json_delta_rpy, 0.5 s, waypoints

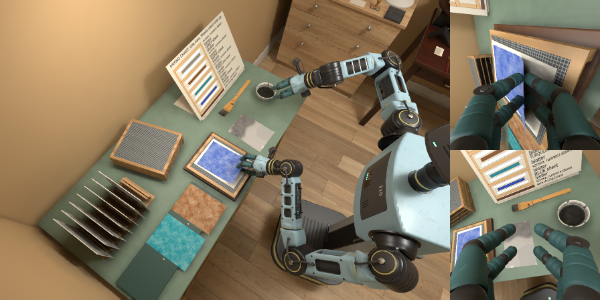R 503 -302 1051, 67 -5 -74, -38 -88 -28, 24, tips 18 -20 131, 19 20 131, -19 20 131, -19 -20 131. L 544 -18 880, 78 -7 -62, -62 6 -78, 0, tips 19 5 133, 19 -10 133, -19 -8 133, -19 6 133. Base. Camera 498 422 1853, 13 -44 -89, -94 -35 4

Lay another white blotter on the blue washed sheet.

{"right": {"position": {"x": 0.1, "y": 0.0, "z": 0.0}, "rotation": {"roll": -0.1, "pitch": 0.0, "yaw": 0.0}, "grip": 0.22, "thumb": {"thumb_x": 0.0, "thumb_y": 0.3, "thumb_z": 0.0}, "index": {"index_x": 0.0, "index_y": 0.2, "index_z": 0.1}, "middle": {"middle_x": 0.0, "middle_y": -0.8, "middle_z": 0.5}, "ring": {"ring_x": 0.0, "ring_y": 0.0, "ring_z": -0.1}}, "left": {"position": {"x": -5.5, "y": 2.9, "z": 9.8}, "rotation": {"roll": 0.2, "pitch": 2.5, "yaw": 0.0}, "grip": 0.24, "thumb": {"thumb_x": 0.0, "thumb_y": 15.3, "thumb_z": -2.2}, "index": {"index_x": 0.0, "index_y": -10.8, "index_z": -2.2}, "middle": {"middle_x": 0.0, "middle_y": -12.6, "middle_z": -1.6}, "ring": {"ring_x": 0.0, "ring_y": 14.6, "ring_z": -2.0}}, "base": {"forward": 0.1, "left": 0.1, "turn_left": 0.0}}
